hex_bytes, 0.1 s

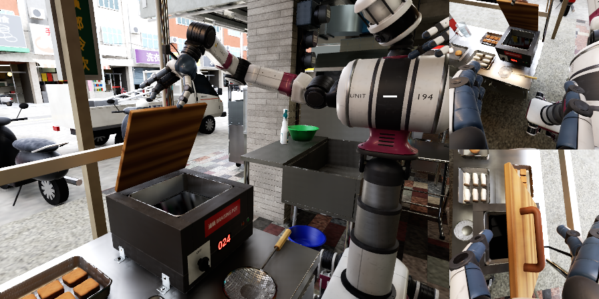R -177 47 808, -45 82 -35, -78 -18 59, 103, tips 0 -61 145, 23 103 129, 0 60 146, -23 103 129. L 466 -68 645, -78 57 26, 36 8 93, 126, tips 0 76 145, 23 -74 147, 0 -74 147, -23 -74 147. Camera 542, 0 25 97, 100 2 0

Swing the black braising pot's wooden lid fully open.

7AF80C86F7F37FF7F82EF800800800800800800800800800800800800800800800800800800000800800800800800800800800800800800800
